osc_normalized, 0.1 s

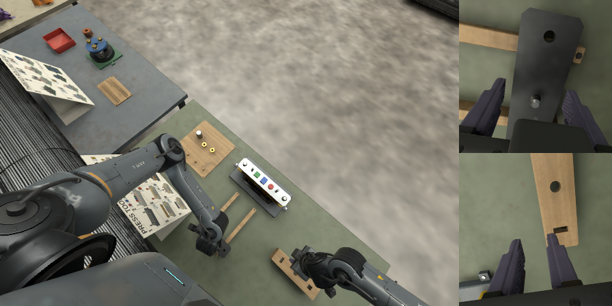R 251 -250 131, 0 0 -100, -99 17 0, 29. L 118 61 35, 0 0 -100, -99 17 0, 72. Base. Camera 206 31 940, 30 20 -93, 56 -83 0

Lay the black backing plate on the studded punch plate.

[0.000, 0.000, 0.000, 0.000, 0.000, 0.000, 0.38, 0.000, 0.000, 0.000, 0.000, 0.000, 0.000, 0.31, 0.000, 0.000, 0.000]
